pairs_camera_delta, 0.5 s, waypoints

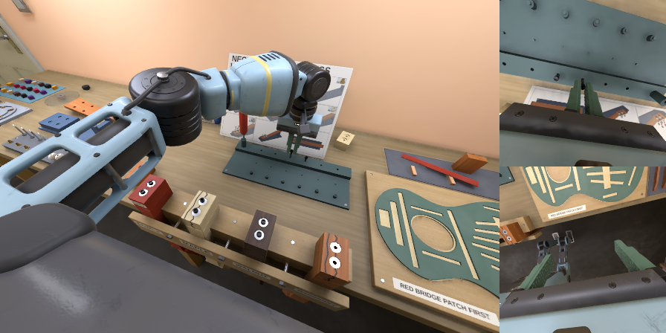R 403 125 82, 0 67 75, 94 25 -23, 110. L 134 -56 571, -1 67 74, -94 -27 23, 9. Base. Head 20 48. Camera 446, 0 -67 -74

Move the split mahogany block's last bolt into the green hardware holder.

L: position x=+0 y=+8 z=+9 grip=-9 | base forward=+0 left=+0 turn_left=+0.0 | head pan=-0.1 tilt=+0.0
